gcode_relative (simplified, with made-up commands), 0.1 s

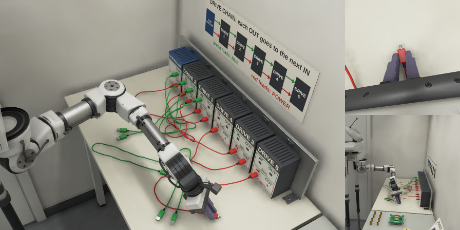R 744 -285 19, 38 -34 -86, -65 -76 1, 14. Base. Camera 337 -820 1053, 32 66 -68, 90 -43 1

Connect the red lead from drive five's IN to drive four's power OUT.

G91 G1 X1.3 Y2.6 Z8.4 A0.0 B0.0 C0.5 S0.0
